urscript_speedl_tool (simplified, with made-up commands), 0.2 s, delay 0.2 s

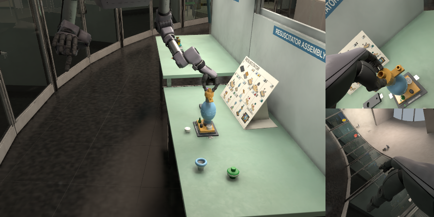R -337 306 988, -1 65 -76, 40 -69 -60, 96, tips 15 -12 123, 26 105 124, 5 106 125, -16 106 122, -40 102 103. L 251 652 1516, -1 100 0, -100 -1 2, 28, tips 15 -25 124, 22 -68 125, 5 -68 125, -11 -40 66, -27 -38 59. Base. Camera 916, -1 45 89, 100 2 0

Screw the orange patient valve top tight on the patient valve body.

right: speedl(in_tool([0.000, 0.000, 0.000, 0.00, 0.00, 0.00]), a=5)
right: rq_move(0)
right: set_thumb([0.000, 0.000, 0.000])
right: set_index([0.000, 0.000, 0.000])
right: set_middle([0.000, 0.000, 0.000])
right: set_ring([0.000, 0.000, 0.000])
right: set_little([0.000, 0.000, 0.000])
left: speedl(in_tool([-0.002, -0.002, 0.001, -0.01, -0.01, -1.88]), a=5)
left: rq_move(181)
left: set_thumb([0.000, 0.000, 0.000])
left: set_index([0.000, 0.000, 0.000])
left: set_middle([0.000, 0.000, 0.000])
left: set_ring([0.000, 0.000, 0.000])
left: set_little([0.000, 0.000, 0.000])
set_base([0.000, 0.000, 0.00])
